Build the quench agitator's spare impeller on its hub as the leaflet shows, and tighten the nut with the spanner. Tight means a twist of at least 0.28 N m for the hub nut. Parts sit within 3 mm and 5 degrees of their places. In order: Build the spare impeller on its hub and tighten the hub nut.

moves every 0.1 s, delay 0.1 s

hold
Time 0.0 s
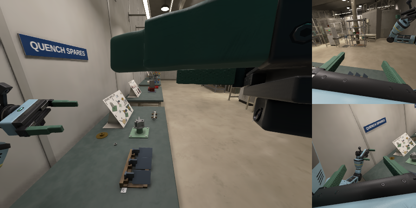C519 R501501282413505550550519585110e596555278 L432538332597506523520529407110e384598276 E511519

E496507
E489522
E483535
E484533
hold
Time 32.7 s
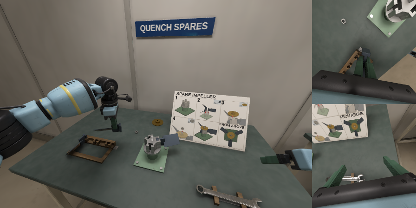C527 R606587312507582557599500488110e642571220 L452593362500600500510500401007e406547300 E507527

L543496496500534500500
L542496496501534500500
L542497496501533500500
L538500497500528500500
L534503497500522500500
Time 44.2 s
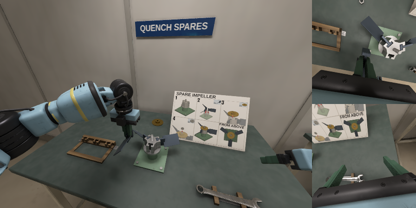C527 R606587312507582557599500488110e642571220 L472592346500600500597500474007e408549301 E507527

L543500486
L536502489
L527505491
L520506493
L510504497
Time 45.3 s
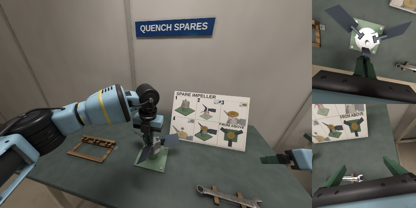C527 R606587312507582557599500488110e642571220 L494594339501600500597499474007e424549305 E507527

L499503498
L499504499
L499505500
L500505500
L500505500
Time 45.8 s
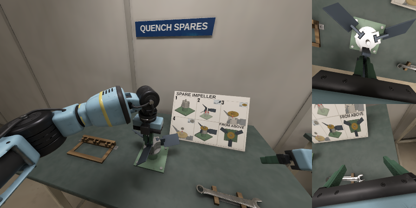C527 R606587312507582557599500488110e642571220 L493596338500600499596500473007e424550305 E507527

L500506499
L499505498
L499505498
L499505498
L500505498
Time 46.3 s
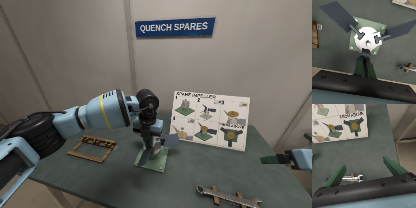C527 R606587312507582557599500488110e642571220 L493599338500600500596500473007e423552305 E507527

L500506498
L500506498
L499505498
L499505498
L500505498499501501500
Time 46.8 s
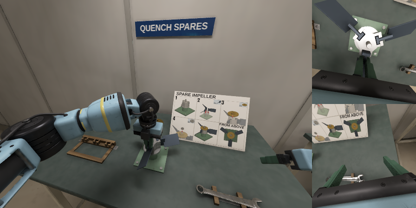C527 R605587312507582557599500488110e642571220 L493602338500600500596500473007e423554305 E507527

L500506498
L500505497
L499505498
L499506498
L499506498
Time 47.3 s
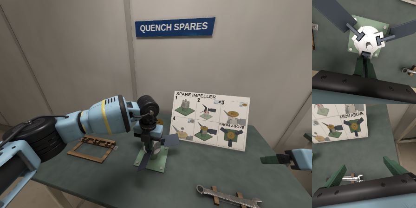C527 R605587312507582557599500488110e642571220 L493605338500600501596500473007e423555305 E507527

L500505498
L500504497
hold
hold
L500499500500500500500
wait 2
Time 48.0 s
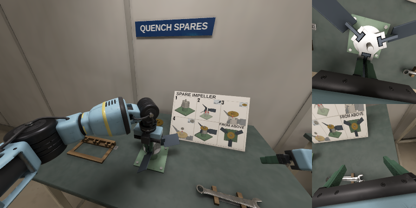C527 R606587312507582557599500488110e642571220 L493607338500600501596500473007e423556305 E507527

hold
L500500499500500500510
L500501499499500500500
L500502498
hold
L500499498
